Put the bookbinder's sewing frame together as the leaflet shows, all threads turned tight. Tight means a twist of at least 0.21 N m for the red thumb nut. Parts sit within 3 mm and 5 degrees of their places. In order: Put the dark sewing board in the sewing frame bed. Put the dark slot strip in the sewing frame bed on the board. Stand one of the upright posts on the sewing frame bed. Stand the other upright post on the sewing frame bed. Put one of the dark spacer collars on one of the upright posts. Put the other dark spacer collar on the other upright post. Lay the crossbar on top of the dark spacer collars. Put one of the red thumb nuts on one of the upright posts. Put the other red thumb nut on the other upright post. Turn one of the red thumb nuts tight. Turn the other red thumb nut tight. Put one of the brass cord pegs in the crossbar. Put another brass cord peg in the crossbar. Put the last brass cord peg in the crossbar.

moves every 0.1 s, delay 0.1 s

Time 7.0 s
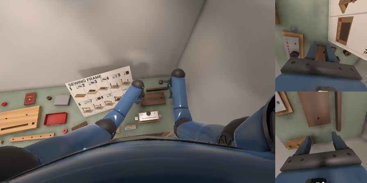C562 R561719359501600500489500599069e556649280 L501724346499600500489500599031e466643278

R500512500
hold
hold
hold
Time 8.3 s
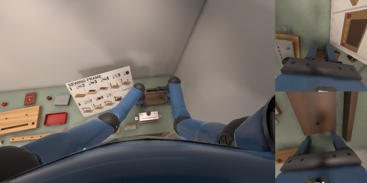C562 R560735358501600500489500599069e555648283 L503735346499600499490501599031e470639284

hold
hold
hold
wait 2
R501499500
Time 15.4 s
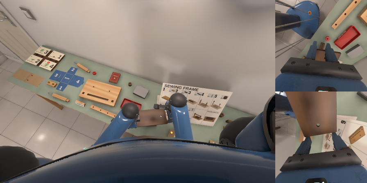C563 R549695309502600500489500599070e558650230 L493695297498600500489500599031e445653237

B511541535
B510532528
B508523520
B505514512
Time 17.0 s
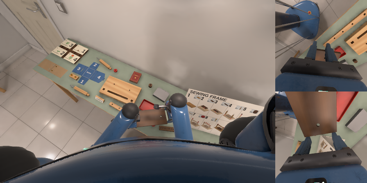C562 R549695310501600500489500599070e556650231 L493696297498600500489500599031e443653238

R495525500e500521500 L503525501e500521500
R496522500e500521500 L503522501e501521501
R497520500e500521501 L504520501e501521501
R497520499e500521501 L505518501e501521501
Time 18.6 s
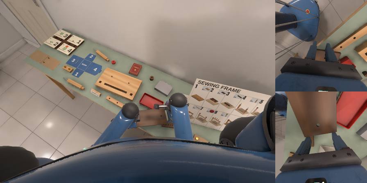C562 R548695311502600500490500600070e557650233 L492695299498600500491500600031e444653238

R478499522500506502500 L484498534500506499500
R474498526500507502500 L480498540501507499500
R472498528500507502500 L479498542501507498500
R472498528500507502500 L479498541501507498500
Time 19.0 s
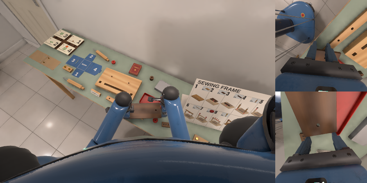C562 R539695321502600500500500600070e556652245 L482695315498600500500500600031e448653245

R472498527500508502500 L479497541501508499500
R472498527500508502500 L479498542500508499500
R471498528500507502500 L479498541500507499500
R471498529501507502500 L479498541501507499500
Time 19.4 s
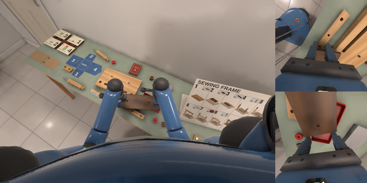C562 R528694333502600499511501599070e552653259 L471694333498600499511501599031e451651258

R471497529501507502500 L480498541501508499500
R471497528501507502500 L480498541501508499500
R471497528501507502500 L480498540500507499500
R470497528501507502500 L480498540500507499500
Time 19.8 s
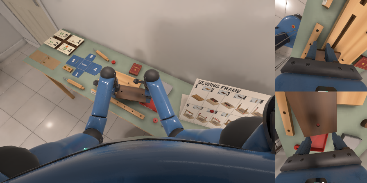C562 R518694344502600499521500598070e547651272 L461694350498600500521501598031e451647272

R470497529501507502500 L480498541500507498500
R470497529501507502500 L480498540500508498500
R470497529501507502500 L481498540501508499500
R470497529501507501500 L481498539501507499500
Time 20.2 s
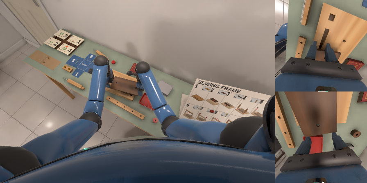C562 R507693356502600499531501595070e539646285 L451693368498600500532500595031e449640288

R470496528501507501500 L482498538500507499500
R472497526501507502500 L483500535500507499500
R479503520501505502500 L489505525500505499500
R487507512 L496509513500503499500
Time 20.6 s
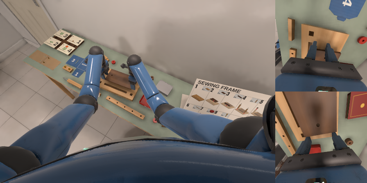C562 R497694366502600498540501592070e533640296 L442694383498600500540500592031e446629303

R493504505 L501507503
R495500502
L504500498
hold
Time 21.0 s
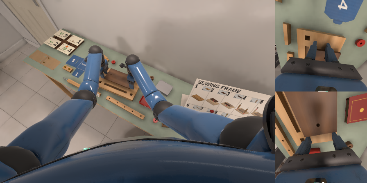C562 R496696367502600499540501591070e532639297 L441696385498600501541500591031e445627305

hold
R496499502 L504503498499501498500
R496500501501501501500 L504505498499501497500
R496501501 L504505498
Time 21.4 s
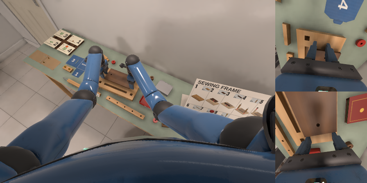C562 R496696367502600499541500591070e532639297 L441697385499600500541500591031e445627305

R496502501 L504505498
R496503502500500501500 L504505498
R496503502 L504505498
R496503502 L504506498
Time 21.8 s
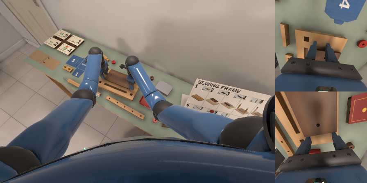C562 R496698367503600498541501591070e531639298 L441699385499600500541500591031e444626306

R496504502 L504507498
R496502502
hold
hold
R499496500 L500499500
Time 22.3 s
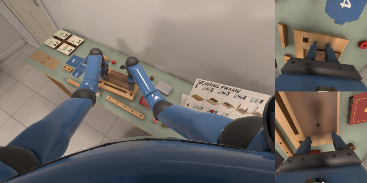C562 R496700367503600498541501591070e531639298 L441700385499600501541500591031e444626306

R503491499501500501460 L497496501
R507480500502498500500 L496485501
R512471503503495499500 L493476499501501502500
R530471509506486497500 L477477495505503508500
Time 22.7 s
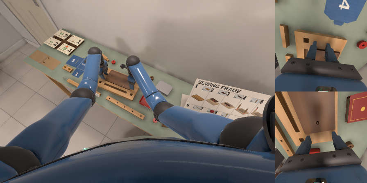C562 R498694367502600501538499592063e533640295 L440696385500600500542500591031e444627305

R549474514509476494500 L459482491509505514500
R558475515510473492500 L448486488511506517500
R560473513509473490500 L443487488512507519500
R560471509508474488500 L441488488513507520500
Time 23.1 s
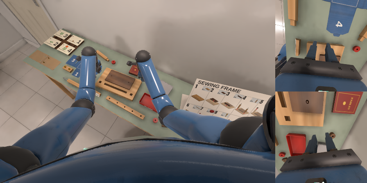C562 R519682373508598516505484599030e541644291 L422688381480597515549497587031e441638291

R559471506507476487500 L442488489513507520500
R559470503505477487500 L443487488512507520500
R559469501504478486500 L445486488512507520500
R559469497503479485500 L450488490511507518500
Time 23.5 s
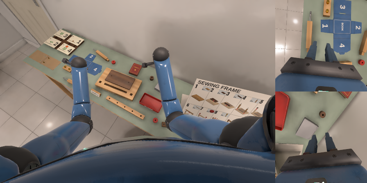C562 R545669375518594530465478591030e549647286 L397683376456582535559497581031e439646276

R559469493501479484500 L458489491510506516500
R559469490500480483500 L469492493508504512500
R558470487499481482500 L480495496505502508500
R558471484497482481500 L490497498
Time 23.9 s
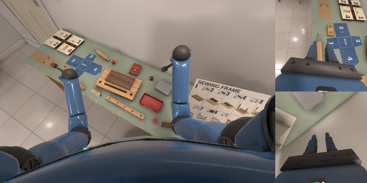C562 R571655372529588539435488575030e555648283 L380678373444566549565499576031e438648268

R557471481495482481500
R557471478494483481500 L499499500
R556473475493483480500
R555474471490483480500 L500500500
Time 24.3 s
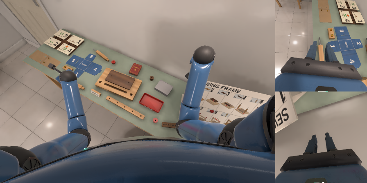C562 R596642363541581542417514554030e560649280 L378678373443565550566500575031e438648268

R554476468488484480500
R553478466486485479500
R552480464483485479500
R552482461481485480500
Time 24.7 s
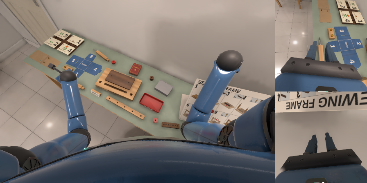C562 R619632348555574540416548527030e566649278 L378678373443565550566500575031e438648268

R552485459479486481500
R552489457476486483500
R551492456474487485500
R550498456473487487500
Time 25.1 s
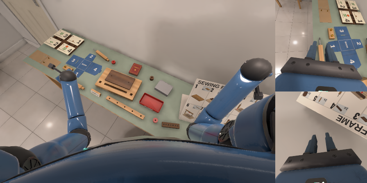C562 R642626330566569529431571489030e572649275 L378678373443565550566500575031e438648268

R550503456472488489500
R550509456471489492500
R550514457471490495500
R548520458473492498500
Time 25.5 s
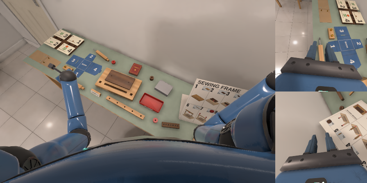C562 R663628311572568513447566447030e579648272 L378678373443565550566500575031e438648268

R547525460475493501500
R545531462477494503500
R544535464479495504500
R542539467482496505500
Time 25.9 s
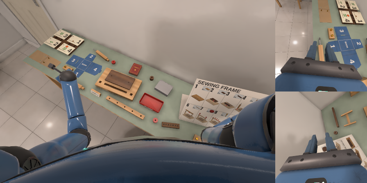C562 R681638295570571497452544424030e584646269 L378678373443565550566500575031e438648268

R540542470484497506500
R538546473486498507500
R537549476487499507500
R535551478489499506500
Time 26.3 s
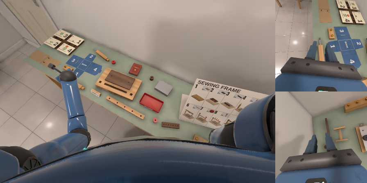C562 R701659280563575480453516413030e594642268 L378678373443565550566500575031e438648268

R533552482491500505500
R529550487494501504500
R525545491496502503500
R519535496498501502500
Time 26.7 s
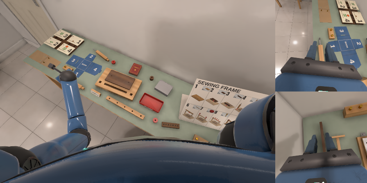C562 R715681272557576470452501412030e606635269 L378678373443565550566500575031e438648268

R512523500
R505511501500501500500
R501503501
R500500501
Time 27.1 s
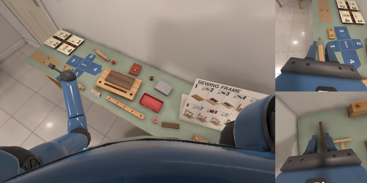C562 R719689272556577468451499413030e610631270 L378678373442565550566500575031e438648268

hold
hold
hold
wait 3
R499509499
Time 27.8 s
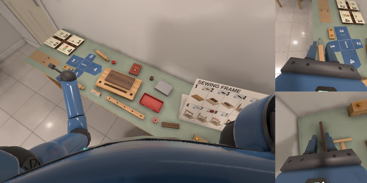C562 R719689272556577468451500413030e610632270 L378678373442565550566500575031e438648268

R499517498
R499518498
R499517498
R499515499
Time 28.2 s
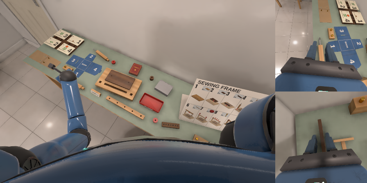C562 R719696271556577468451499413030e611630270 L378678373443565550566500575031e438648268

R500511500
R500505500
hold
R500500500
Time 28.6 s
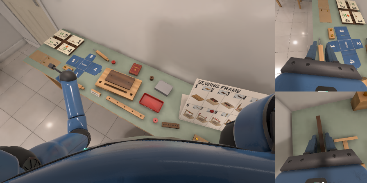C562 R719700271556577468451500413030e613629270 L378678373443565550566500575031e438648268

hold
R500500500500499500500
hold
hold
R500499500500500500476
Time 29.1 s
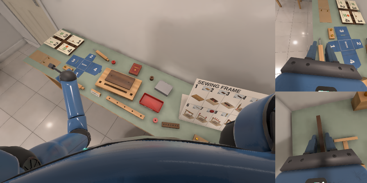C562 R719700271556577469452500412030e613630270 L378678373443565550566500575031e438648268

hold
hold
hold
hold
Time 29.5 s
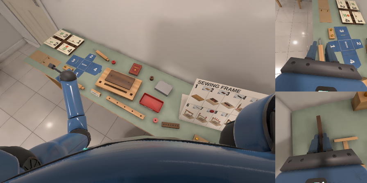C562 R719700271556577469452499412013e613630270 L378678373443565550566500575031e438648268

hold
R500498500
R500486499501501499500
R501471498504503498500
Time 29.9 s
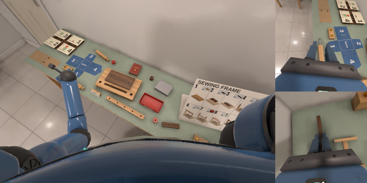C562 R719698271556577469451500413012e611631270 L378678373442565550566500575031e438648268

R502455494512511494500
R502445491520519489500
R499440494526521487500
R496437499529521487500
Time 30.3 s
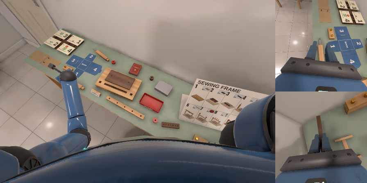C562 R719675269561576477435531431012e605636266 L378678373442565550566500575031e438648268

R491437506530519489500
R485438514531516490500
R480441521531513491500
R476444527530510493500
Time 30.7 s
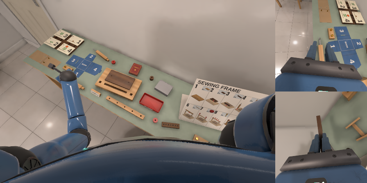C562 R712648274569573496430565471012e601639263 L378678373442565550566500575031e438648268

R472448533530507496500
R468453537529505498500
R464459541528502500500
R460464544527500502500
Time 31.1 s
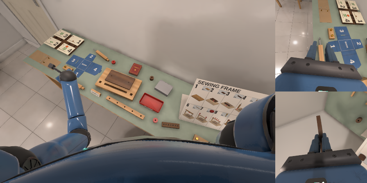C562 R698627290572566521432573507012e597641264 L378678373442565550566500575031e438648268

R457470545525499505500
R454474546523497507500
R452479546522496509500
R450483546521495512500
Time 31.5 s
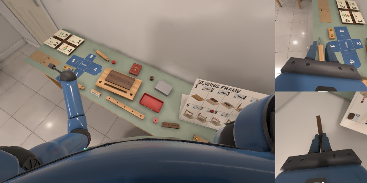C562 R678615309565561545425559529012e593643267 L378678373442565550566500575031e438648268

R448488546519495514500
R446491545517494515500
R444494543516494516500
R442497541515494518500
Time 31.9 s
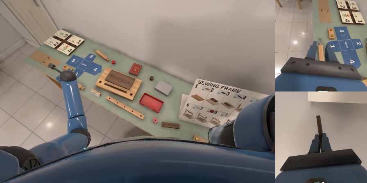C562 R654611328548559565412533535012e588644271 L378678373442565550566500575031e438648268

R441500539513493520500
R439503538510493522500
R438505535508494523500
R437506533507494524500
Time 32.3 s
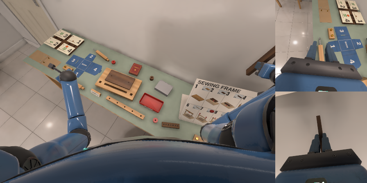C562 R628612344523558578404499529012e581646274 L378678373442565550566500575031e438648268

R437509530504494525500
R436510528502495526500
R434512525500495527500
R434514523498496528500
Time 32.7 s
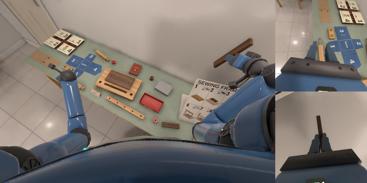C562 R600616356495559581410462522012e573648276 L378678373442565550566500575031e438648268

R435516520495497528500
R434516518492498528500
R434518516490499528500
R435520513488499527500
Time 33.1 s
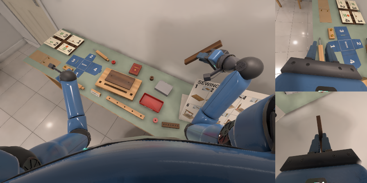C562 R571623364468559574432431525012e565650275 L378678373442565550566500575031e438648268

R435523511485501526500
R435525509483502525500
R436526507482503523500
R437528504480505521500
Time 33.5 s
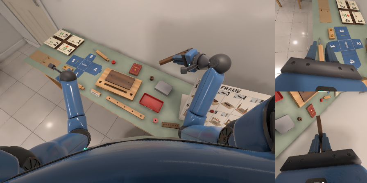C562 R543634368448560560461420545012e559651273 L378678373442565550566500575031e438648268

R439530502479506519500
R440532501478507517500
R442535500477508515500
R443537498477510512500
